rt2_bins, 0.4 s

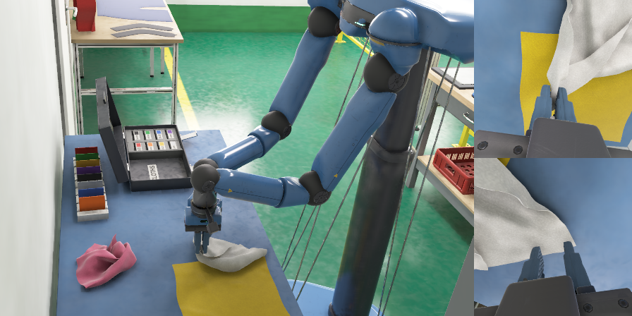R 495 63 31, -3 -4 -100, 81 -58 0, 30. L 538 241 113, 0 0 -100, -100 8 0, 9. Base. Camera 792 1426 1102, -23 -83 -50, -97 23 8

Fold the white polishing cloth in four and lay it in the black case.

0 124 126 118 128 128 128 174 128 128 128 128 128 128 239 128 128 128
